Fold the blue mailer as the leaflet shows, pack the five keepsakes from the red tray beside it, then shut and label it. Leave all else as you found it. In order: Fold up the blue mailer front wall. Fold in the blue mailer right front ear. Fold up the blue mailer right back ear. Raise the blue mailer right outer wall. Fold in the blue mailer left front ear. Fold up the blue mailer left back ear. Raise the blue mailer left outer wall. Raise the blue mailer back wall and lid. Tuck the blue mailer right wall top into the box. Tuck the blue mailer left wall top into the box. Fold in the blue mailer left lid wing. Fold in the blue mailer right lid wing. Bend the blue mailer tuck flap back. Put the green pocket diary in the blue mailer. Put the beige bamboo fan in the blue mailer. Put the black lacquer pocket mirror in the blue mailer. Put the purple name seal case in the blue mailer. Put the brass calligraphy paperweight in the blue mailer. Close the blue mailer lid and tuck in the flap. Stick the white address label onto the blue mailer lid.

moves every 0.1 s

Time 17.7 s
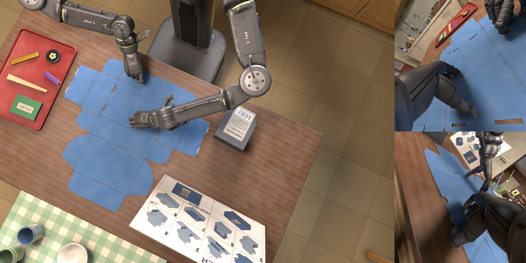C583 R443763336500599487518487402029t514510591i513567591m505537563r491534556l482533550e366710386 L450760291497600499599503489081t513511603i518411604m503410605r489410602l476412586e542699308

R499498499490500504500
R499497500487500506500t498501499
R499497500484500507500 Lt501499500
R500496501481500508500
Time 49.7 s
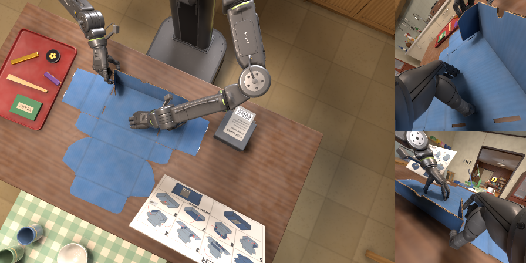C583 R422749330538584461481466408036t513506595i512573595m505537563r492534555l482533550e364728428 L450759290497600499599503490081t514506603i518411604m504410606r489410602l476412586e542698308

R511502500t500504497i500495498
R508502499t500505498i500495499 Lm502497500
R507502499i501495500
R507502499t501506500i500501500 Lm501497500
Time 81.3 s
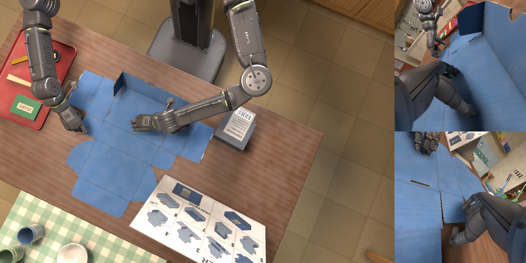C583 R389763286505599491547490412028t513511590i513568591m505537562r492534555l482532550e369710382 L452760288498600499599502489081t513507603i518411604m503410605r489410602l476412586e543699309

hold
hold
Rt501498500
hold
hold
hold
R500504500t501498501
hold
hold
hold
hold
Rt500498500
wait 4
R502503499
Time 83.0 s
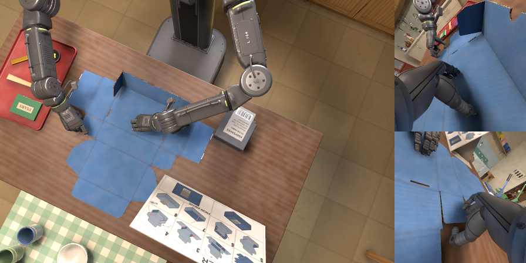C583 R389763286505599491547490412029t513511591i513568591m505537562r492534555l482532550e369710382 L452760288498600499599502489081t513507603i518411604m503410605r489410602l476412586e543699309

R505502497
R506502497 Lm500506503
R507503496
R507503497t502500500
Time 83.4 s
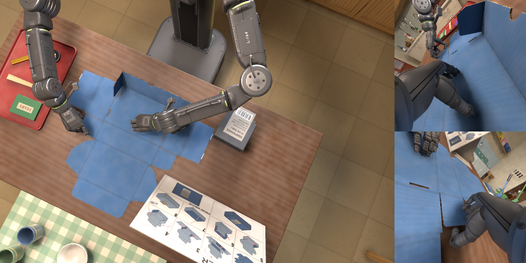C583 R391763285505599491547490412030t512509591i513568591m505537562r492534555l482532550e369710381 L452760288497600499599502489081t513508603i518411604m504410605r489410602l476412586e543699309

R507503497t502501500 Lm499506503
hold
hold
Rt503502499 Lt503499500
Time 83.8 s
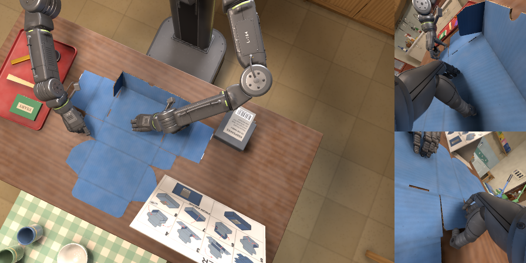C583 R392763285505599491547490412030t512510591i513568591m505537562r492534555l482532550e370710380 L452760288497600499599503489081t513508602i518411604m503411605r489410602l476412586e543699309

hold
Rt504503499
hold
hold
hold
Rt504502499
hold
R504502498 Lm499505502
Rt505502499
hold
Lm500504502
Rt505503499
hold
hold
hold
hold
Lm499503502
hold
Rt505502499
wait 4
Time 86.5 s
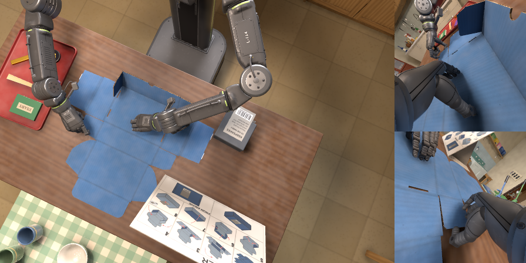C583 R391762285512599488547484413028t513511590i513568591m505537562r492534555l482532550e369712382 L452760288497600499599503489081t513508602i518411604m503411605r489410602l476412586e543699309

R504499498494500487500
R503498499493501484500
R503497499492501482500
R503497499492500481500
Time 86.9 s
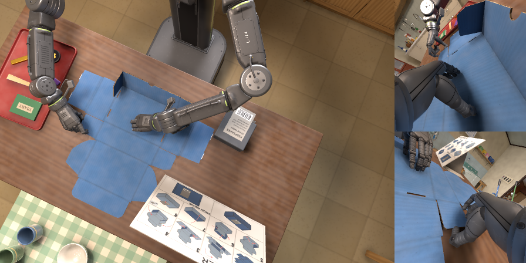C583 R391761285529594480542469415028t513511590i513568591m505537562r492534555l482532550e370717385 L452760288497600499599503489081t513508602i518411604m503411605r489410602l476412586e543699309

R503497499491500481500
R503496499491500482500t505501499
R504494498493501486500
R505491497496501491500 Lm499501503
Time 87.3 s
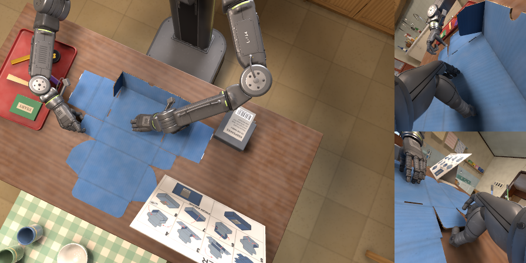C583 R391759285546585472535454418028t513512590i513568591m505537562r492534555l482532550e372723387 L452760288497600499599503489081t513508602i518411604m503411605r489410602l476412586e543699309

R508488496497501494500
R510484496498500495500e497497500
R513481494
R515481493499500497500
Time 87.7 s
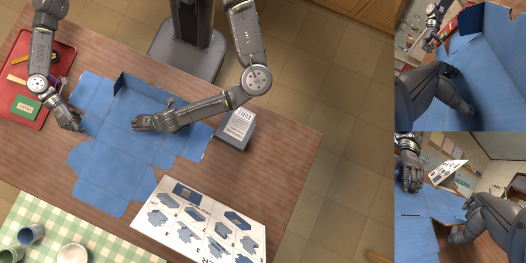C583 R394753284550582471533451419027t517512590i513568591m505537562r492534555l482532550e372722387 L452760288497600499599503489081t514508602i518411604m503410606r489410602l476412586e543699309

R511487494 Lm499501501
R505492498t500499500
Rt499498500
Rt498498500
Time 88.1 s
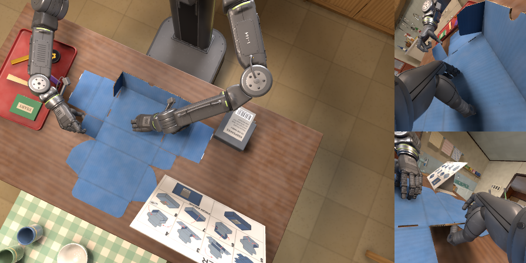C583 R396750283551581470532450419028t517512590i513568591m505537562r492534555l482532550e371721387 L452760288497600499599502489081t514507602i518411604m504410605r489410602l476412586e543699309

Rt497499500
Rt497499500
hold
R500501499t498499500 Lm499503502
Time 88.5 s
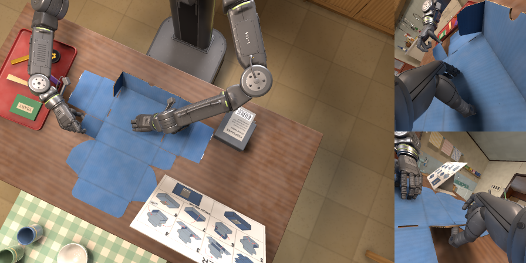C583 R396750283551581470532450419029t513510591i513568591m505537562r492534555l482532550e371721387 L452760288497600499599502489081t514507602i518411604m504410605r489410602l476412586e543699309

R499502498
hold
Rt500501499
hold
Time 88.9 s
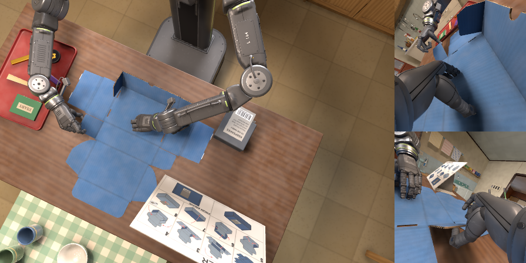C583 R396750283551581470532450419029t512510591i513568591m505537562r492534555l482532550e372721386 L452760288497600499599502489081t514507602i518411604m504410605r489410602l476412586e543699309

hold
hold
hold
Lm498503502
hold
hold
hold
Rt501500500
hold
hold
Lm499504502
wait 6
Rt500499500
hold
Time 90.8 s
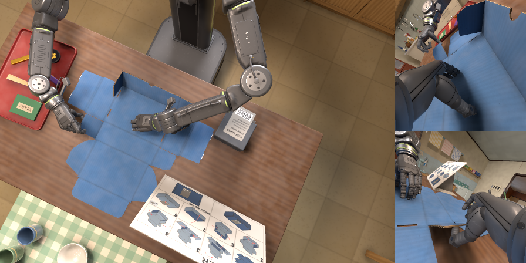C583 R396750283551581470532450419029t513511591i513568591m505537562r492534555l482532550e372721386 L452760288497600499599502489081t514507602i518411604m503410605r489410602l476412586e543699309

hold
hold
hold
Rt500501500
hold
hold
Lt502499500
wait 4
R508493495501500502500
R517487491502500503500
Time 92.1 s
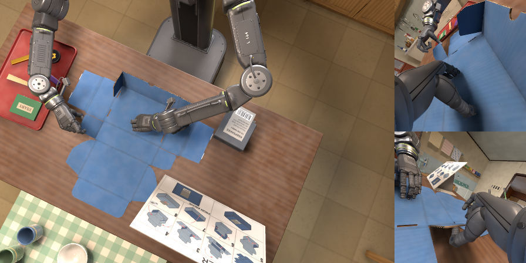C583 R396750283551581470532450419029t513511591i513568591m505537562r492534555l482532550e371721386 L452760288497600499599503489081t514507602i518411604m503410605r489410602l476412586e543699309

R525483488502500505500 Lm498504503
R528486487503500506500
R530490486503500508500
R531496486504500509500t500500499
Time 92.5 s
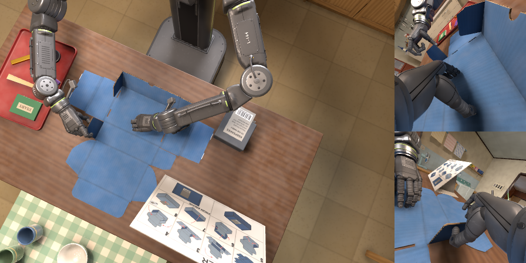C583 R405745278545585473535455418029t513511591i513568591m505537562r492534555l482532550e372716382 L452760288497600499599503489081t514507602i518411604m503410605r489410602l476412586e543699309

R530503486505500511500
R529510486506500512500e511482476 Lm499505502
R528516487507500514500
R525520488507500515500
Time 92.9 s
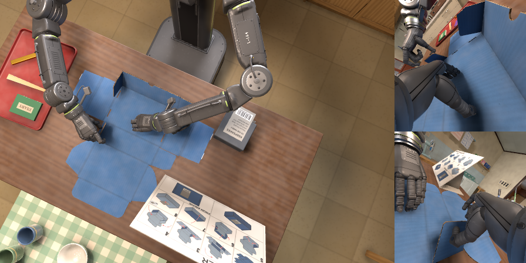C583 R415748274533592479541466415028t512512590i513568591m505537562r492534555l482532550e375711374 L452760288497600499599503489081t514507602i518411604m503410605r489410602l476412586e543699309

R521523489506500515500
R517526491506500514500
R513526493504500510500
R509523495503500507500t501499500
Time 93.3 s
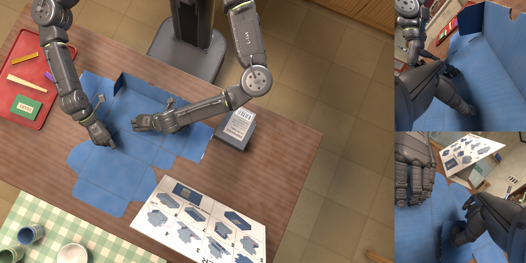C583 R421756271517597486546479413028t513512590i513568591m505537562r492534555l482532550e382708367 L452760288497600499599503489081t514507602i518411604m503410605r489410602l476412586e543699309

R505515497
hold
hold
R499499500
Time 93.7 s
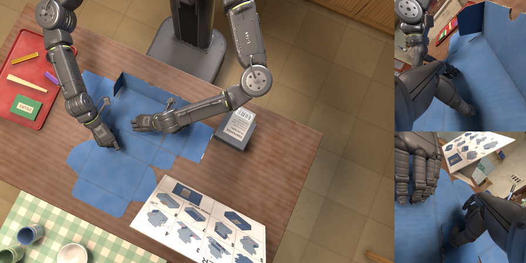C583 R422759271514598487546481413028t513511590i513568591m505537562r492534555l482532550e384709366 L452760288497600499599503489081t514507602i518411604m503410605r489410602l476412586e543699309

R492485503499501498500t500499500
R482469508499500497500
R468460515499500497500 Lt501499501
R458461522499499499500e464482527
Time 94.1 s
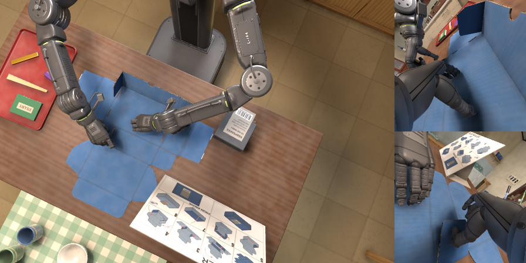C583 R417752273516598486545480413029t513511591i513568591m505537562r492534555l482532550e378706369 L452760288497600499599503489081t514507602i518411604m504410605r489410602l476412586e543699309

R454469533499495502500e461484535 Lm498506502
R455478544500490505500e462487539
R458488553500487506500e464493545
R461496557501486506500t500501500e468496547
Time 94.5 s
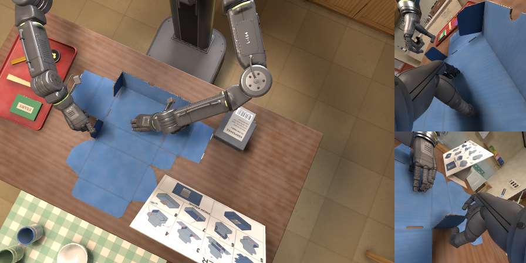C583 R402743286513598485553481418029t513511591i513568591m505537562r492534555l482532550e365702382 L452760288498600499599502489081t513508603i518411604m503411605r489410602l476412586e543699309

R464504560502487505500e472499549
R467510561503489504500e476499550
R468514561504490503500 Lm499505502
R470519559504491503500
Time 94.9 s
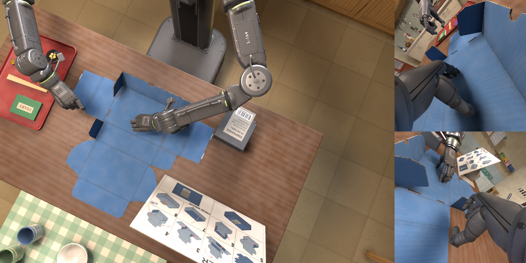C583 R390745307509599488565485425028t513511591i513568591m505537562r492534555l482532550e356701400 L452760288498600499599502489081t513508603i518411604m503411605r489410602l476412586e543699309

R474529550504492502500
R480538538503494502500 Lt502499500
R488542522 Lm499504503
R494539511
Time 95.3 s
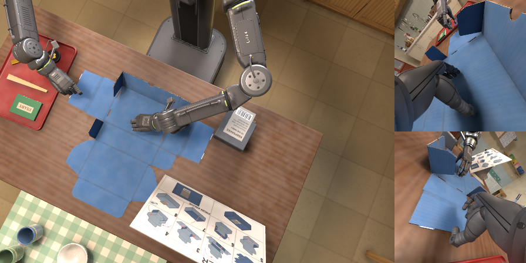C583 R383756321507599492570489430028t513511591i513568591m505537562r492534555l482532550e354704411 L452760288498600499599502489081t513508602i518411604m503410605r489410602l476412586e543699309

R498529503
R499518500501500500500
R500509499 Lm499505502
Rt500499500
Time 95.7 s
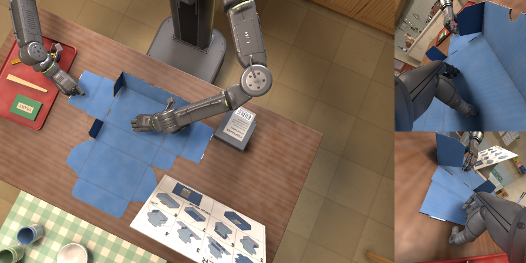C583 R382763322507599492571490430028t513512590i513568591m505537562r492534555l482532550e355707411 L452760288497600499599503489081t513507602i518411604m503410605r489410602l476412586e543699309

Lm500505502
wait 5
Rt500498500
Rt500498501
hold
hold
Rt500498500
hold
